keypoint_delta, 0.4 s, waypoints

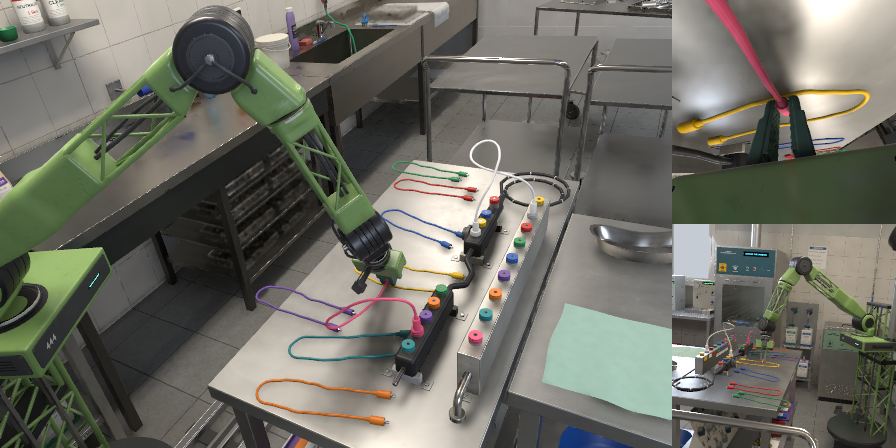R 35 822 1017, 20 89 41, -90 0 43, 14. Base. Camera 829, -6 53 85, 99 12 0

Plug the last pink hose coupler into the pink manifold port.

R500494500487499505512499493 B500500500
